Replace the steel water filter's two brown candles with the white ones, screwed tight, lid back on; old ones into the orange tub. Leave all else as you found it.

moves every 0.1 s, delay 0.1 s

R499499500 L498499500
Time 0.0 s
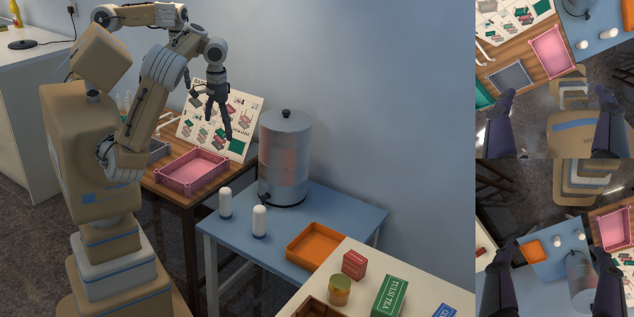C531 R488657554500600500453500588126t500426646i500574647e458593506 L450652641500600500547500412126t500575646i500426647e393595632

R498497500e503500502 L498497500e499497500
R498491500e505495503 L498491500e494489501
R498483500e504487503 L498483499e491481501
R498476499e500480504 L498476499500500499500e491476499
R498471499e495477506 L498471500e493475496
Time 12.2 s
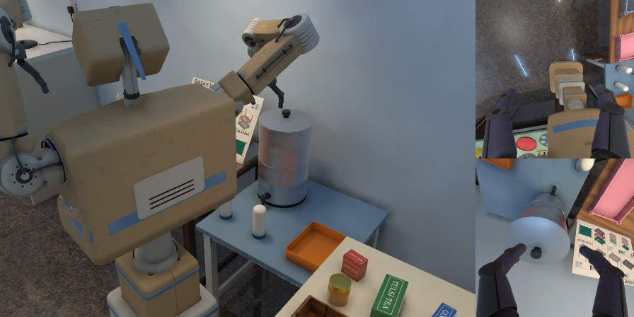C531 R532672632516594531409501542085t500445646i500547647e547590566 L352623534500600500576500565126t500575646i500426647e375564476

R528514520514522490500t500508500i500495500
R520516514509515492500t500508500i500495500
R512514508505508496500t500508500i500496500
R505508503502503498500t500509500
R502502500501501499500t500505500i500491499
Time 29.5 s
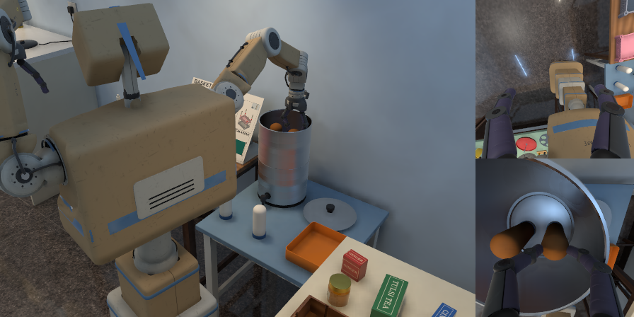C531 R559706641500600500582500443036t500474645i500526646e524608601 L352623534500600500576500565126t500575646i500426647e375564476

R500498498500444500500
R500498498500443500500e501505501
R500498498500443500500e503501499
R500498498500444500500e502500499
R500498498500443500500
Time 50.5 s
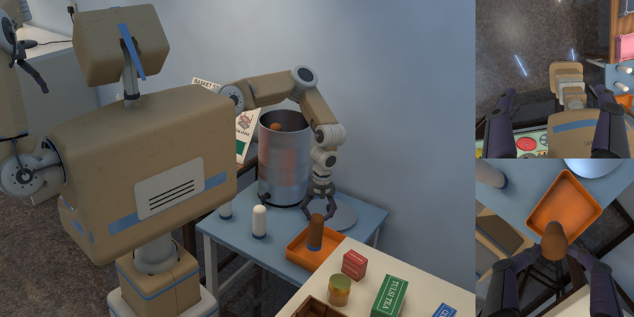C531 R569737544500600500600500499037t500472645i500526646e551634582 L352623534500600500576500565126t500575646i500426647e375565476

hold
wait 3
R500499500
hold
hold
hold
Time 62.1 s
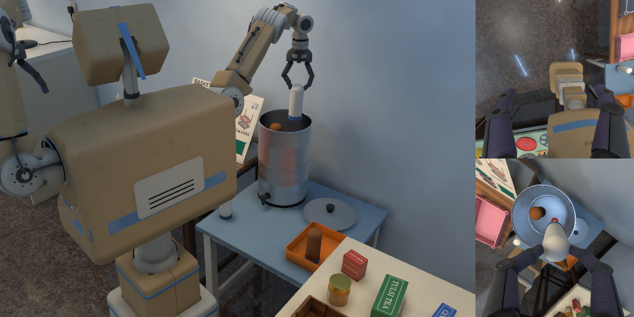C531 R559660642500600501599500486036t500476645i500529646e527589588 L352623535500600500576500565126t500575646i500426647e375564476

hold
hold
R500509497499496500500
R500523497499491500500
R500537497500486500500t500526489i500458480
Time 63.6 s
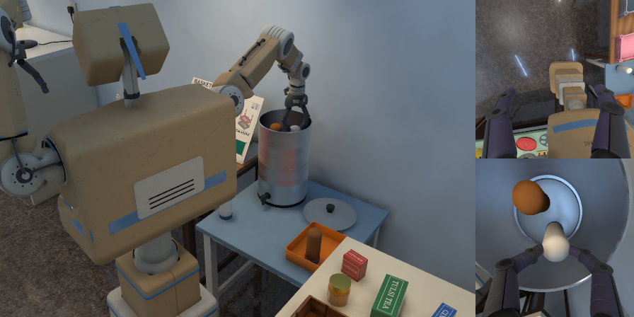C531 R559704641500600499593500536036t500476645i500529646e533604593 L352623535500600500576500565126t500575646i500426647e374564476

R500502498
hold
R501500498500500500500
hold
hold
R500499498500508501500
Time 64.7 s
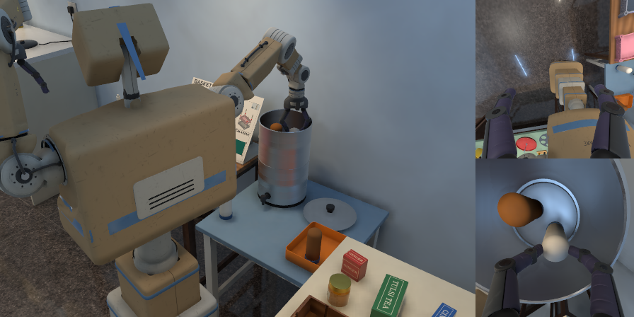C531 R559706641500600500600500499036t500475646i500528646e535607593 L352623534500600500576500565126t500575646i500426647e375564476

R500499499500554501500
R500499499500556500500
R500498499500555500500
R500498499501556500500
R500498499501555500500
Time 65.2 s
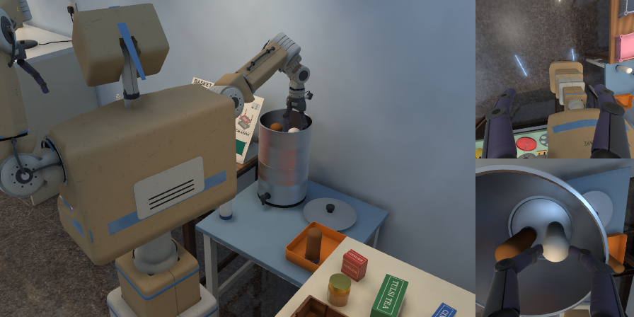C531 R559706642500600500553500415036t500475646i500528646e538611592 L352623534500600500576500565126t500575646i500426647e375564476

R500498499501555500500
R500499499500555500500
R500498499500556500500
R500498498501555500500
R500498498501556500500
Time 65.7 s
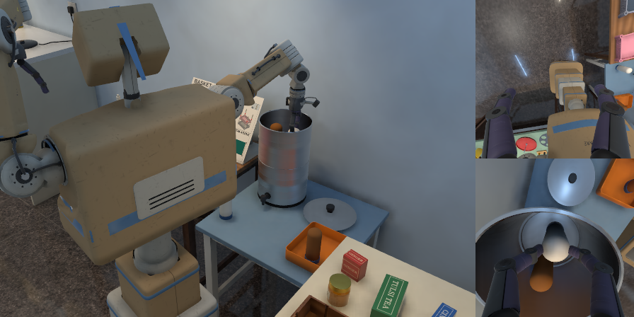C531 R559706642500600499455500410036t500475646i500528646e540617592 L352623534500600500576500565126t500575646i500426647e375564476

R500498498500557500500
R500499498500556500500
R500498498501556499500
R500498498501555499500e501500499
R500498498500556500500
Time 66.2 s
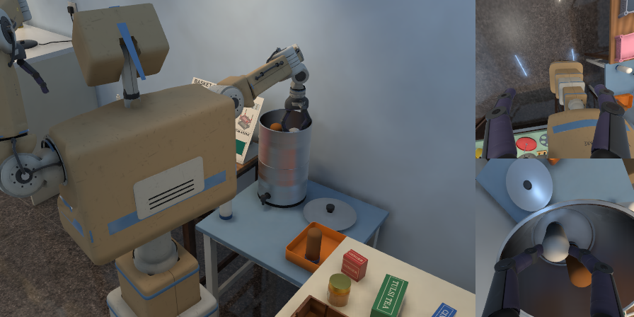C531 R559706641500600500400500492036t500475646i500528646e541622592 L352623534500600500576500565126t500575646i500426647e375564476

R500498497500555500500e498497501
R500498497500556499500
R500498497500556499500e500499500
R500498497500556500500e500498500
R500498497500555500500e500498500
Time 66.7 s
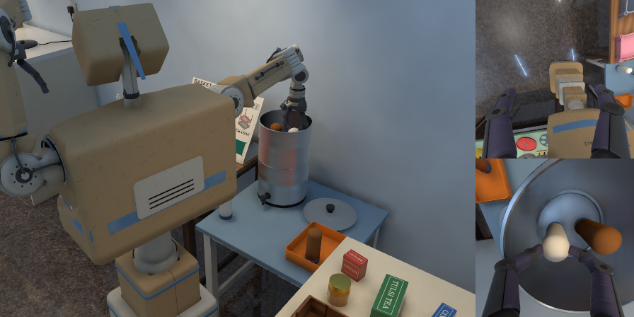C531 R559706641500600499443500582036t500475646i500528646e541621592 L352623534500600500576500565126t500575646i500426647e375564476

R500498497500555499500
R499498497500555499500e498499501
R499498497500556500500
R499498497500556500500e499501501
R499498497500557500500
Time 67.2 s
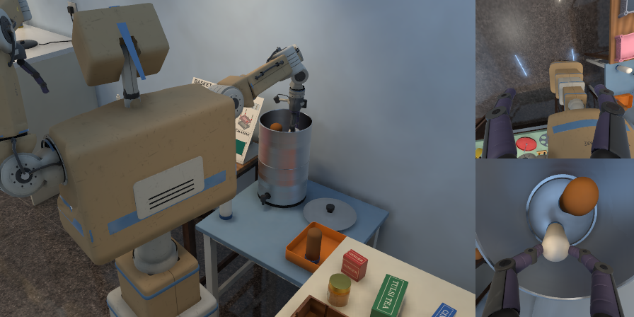C531 R559706641500600500539500592036t500475646i500528646e541621592 L352623534500600500576500565126t500575646i500426647e375564476

R499498497500554500500
R500498497500548500500
R499498497500540500500
R499498497500524500500
hold
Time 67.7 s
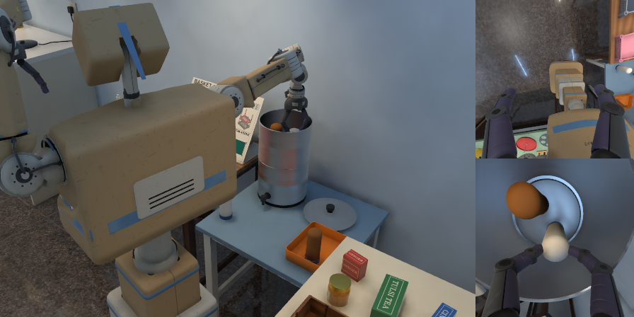C531 R559706642500600500597500524036t500475646i500528646e541623593 L352623535500600500576500565126t500575646i500426647e374564476

hold
hold
R500497496500495500500t500515495i500478493
R500496496501490500500t500499500i500499500
R500496496501487500500t500498500i500502500
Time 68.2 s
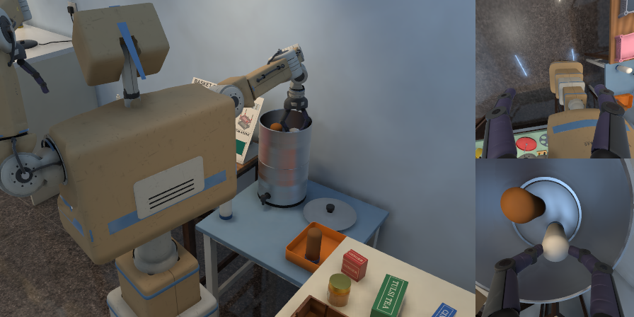C531 R559706642500600500598500520037t500475646i500528646e541623593 L352623534500600500576500565126t500575646i500426647e374564476

R499497495500485500500t500497500i500504500
R499497496500478500500t500497500i500504500
R499498497500469500500e498491500
R499498497500456500500t500496500i500501500
R499498496500447501500
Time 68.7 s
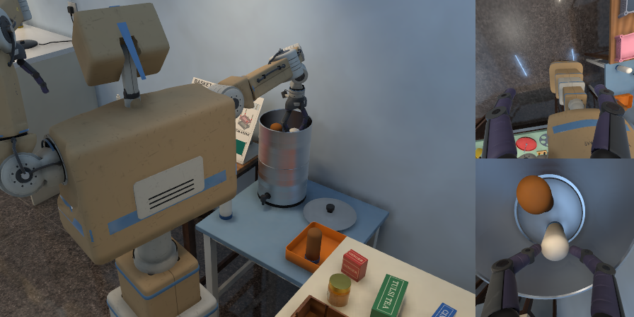C531 R559706642500600500584500554046t500470646i500532646e542622592 L352623534500600500576500565126t500575646i500426647e374564476

R500498496500442501500
R500498496500440500500i500501500
R499498497500440500500
R499498498500441500500
R500498497500442500500
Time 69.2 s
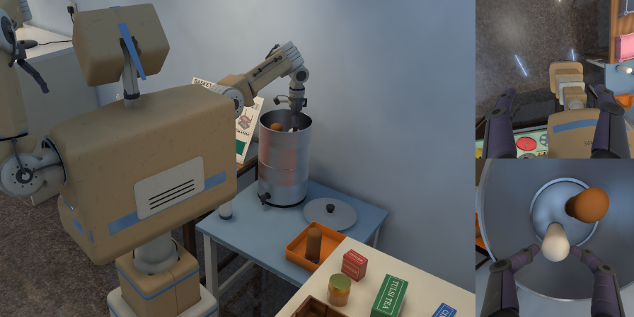C531 R559706641500600499495501600049t500467646i500533646e541616591 L352623534500600500576500565126t500575646i500426647e375564476

R500498497501441500500
R500498498501440501500
R500498498500440500500
R499498498500442500500
R499498498500441500500
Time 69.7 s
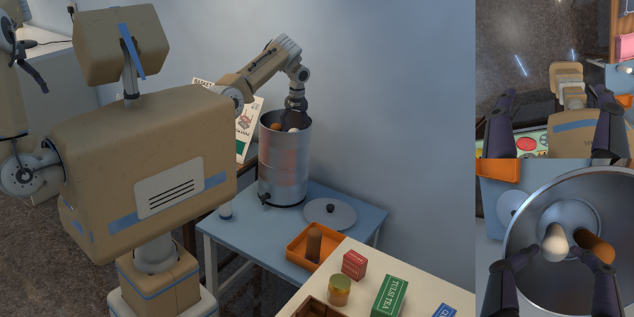C531 R559706641500600499409500542050t500467646i500533646e538611592 L352623534500600500576500565126t500575646i500426647e375564476

R500498497500440500500
R500498498501441500500
R500498498501441500500
R500498498500440500500
R500498498500442500500e488497508
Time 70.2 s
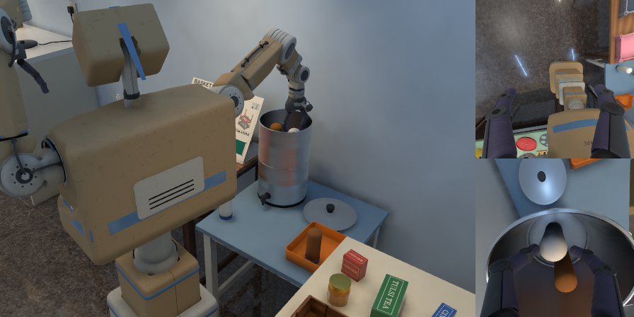C531 R559706641501600500421500439050t500467646i500533646e534606593 L352623534500600500576500565126t500575646i500426647e375564476

R500498498500441501500
R500498498500441501500
R500498499501442500500
R500498499501441500500
R500498498501441501500
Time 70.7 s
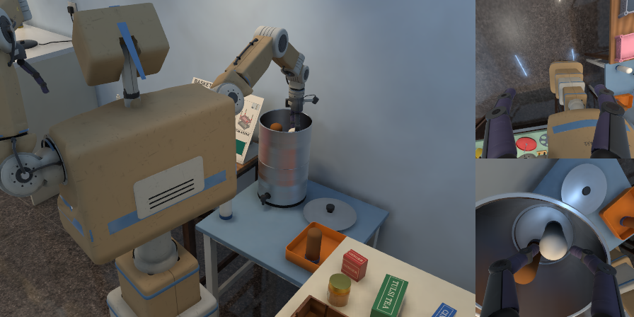C531 R559706641501600500518499402050t500466646i500533646e529604597 L352623535500600500576500565126t500575646i500426647e374564476

R500498498500441501500
R501498498500443500500
R501498498501441500500
R500498498501441501500
R500498498500441501500
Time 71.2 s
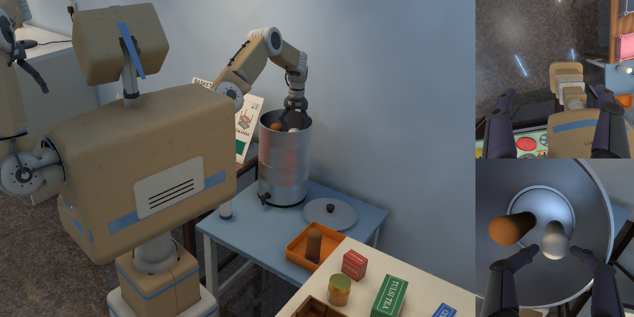C531 R559706641500600500596500470050t500466646i500533646e524606600 L352623535500600500576500565126t500575646i500426647e374564476

R500498499500442500500
R500498499500441500500
R500498498500444500500
R500499498500449501500
R499499498500460501500
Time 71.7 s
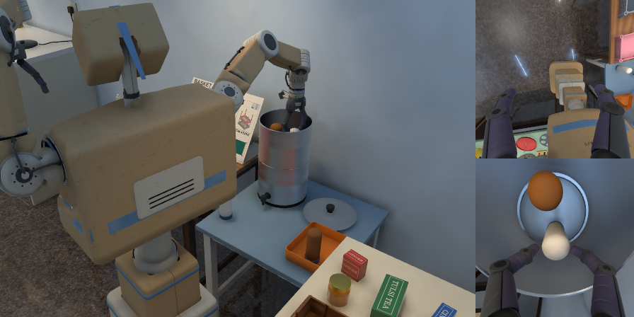C531 R559706641500600500571500570050t500466646i500533646e521612603 L352623535500600500576500565126t500575646i500426647e374564476

R500498498500477500500
hold
R499498498
hold
hold
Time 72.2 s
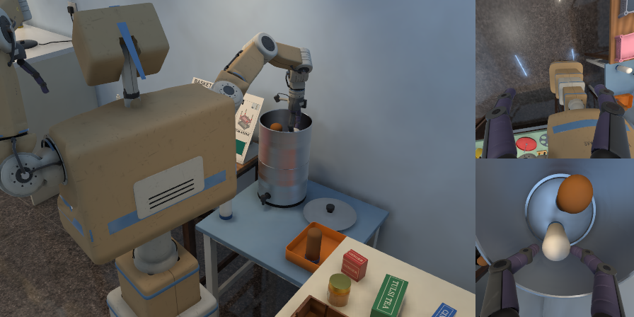C531 R559706641500600500540500592050t500466646i500533646e521614604 L352623534500600500576500565126t500575646i500426647e374564476

R500498499500505501500t500505500i500496500
R500499500501510501500
R500499500501513500500t500505500i500496500
R500498499500513499500t500505500i500501500
R500497498500517500500t500501500i500500501
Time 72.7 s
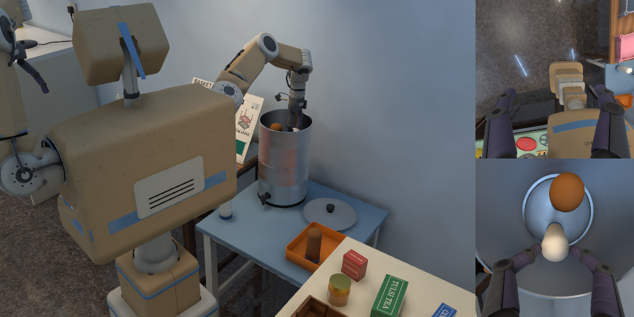C531 R559706642500600500552500585043t500471646i500530646e522614603 L352623534500600500576500565126t500575646i500426647e374564476

R500498498500523500500t500505499i500491499
R499498499500532500500t500511497i500482496
R499498499500541500500t500516495i500477493
R499498499500549500500
R499499498500553500500t500517495i500477493
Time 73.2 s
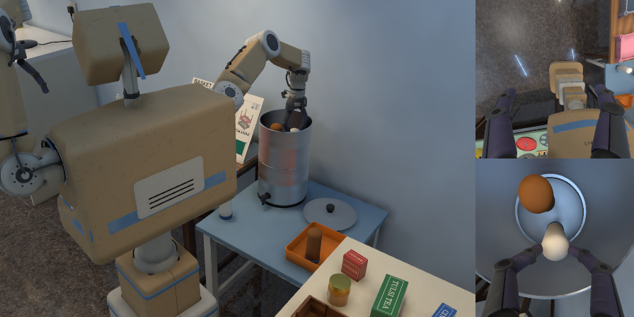C531 R559706641499600500590500543038t500473646i500528646e523611602 L352623535500600500576500565126t500575646i500426647e374564476

R500499498500556499500
R500498498500556499500
R500498498500556500500
R500499498500556500500
R500499498500557499500
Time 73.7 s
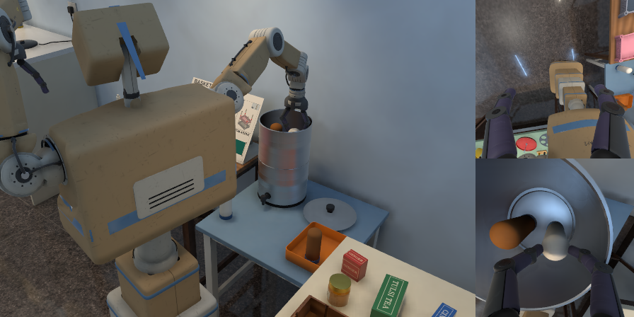C531 R559706642500600500584500445038t500474646i500528646e526606599 L352623535500600500576500565126t500575646i500426647e374564476

R500498498500557499500
R500498498500557500500
R500498497500557500500
R499499497500556499500
R499499498500556499500
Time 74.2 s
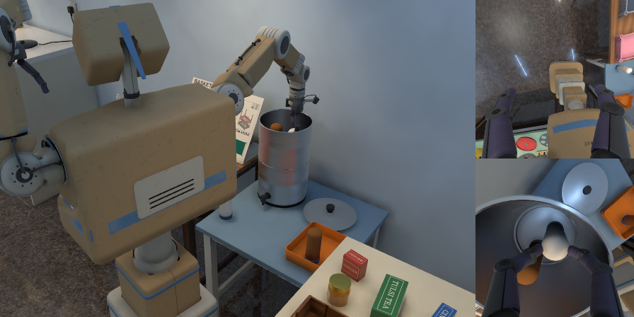C531 R559706642500600500494500400038t500474646i500528646e531605595 L352623535500600500576500565126t500575646i500426647e374564476

R499498498500556500500
R499498498500557500500
R499499498500557500500
R499498498500555500500
R499498498500556500500e504509500
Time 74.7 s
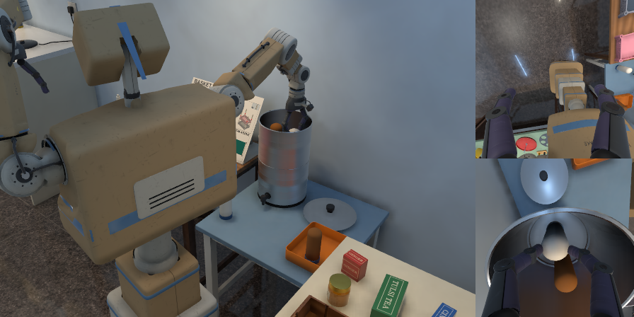C531 R559706641500600500411500454038t500473646i500528646e535607593 L352623534500600500576500565126t500575646i500426647e374564476

R499499499500557500500
R499498499500556500500
R500498499501556501500
R500499499501556500500
R500498499500556500500
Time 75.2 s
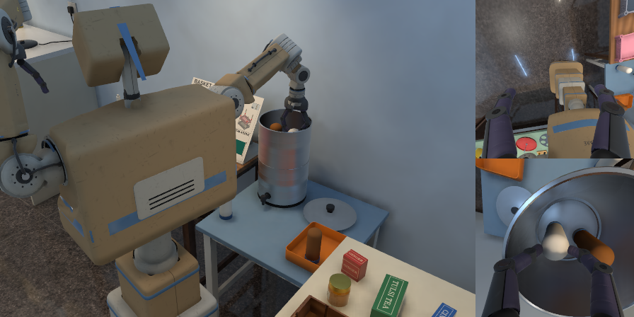C531 R559706641500600500416500554038t500473646i500528646e539612592 L352623534500600500576500565126t500575646i500426647e375565476

R500498499500555500500
R500499499501556500500
R500498499501557500500
R500498499501557500500
R501499499500556499500
